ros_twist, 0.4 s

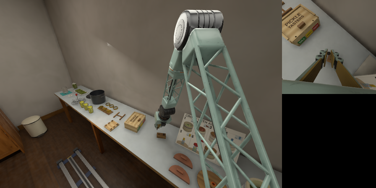R 764 43 122, 42 6 -91, 7 -100 -3, 14. Base. Head 0 27. Camera 72 210 830, 89 0 -45, 0 -100 0

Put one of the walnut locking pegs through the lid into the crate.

twist: {linear: {x: 0.150, y: 0.117, z: 0.036}, angular: {x: 0.04, y: 0.10, z: -0.20}}
gripper: {position: 0.008}
cmd_vel: {linear: {x: 0.000, y: 0.000}, angular: {z: 0.000}}
head: {pan: 0.00, tilt: 0.00}
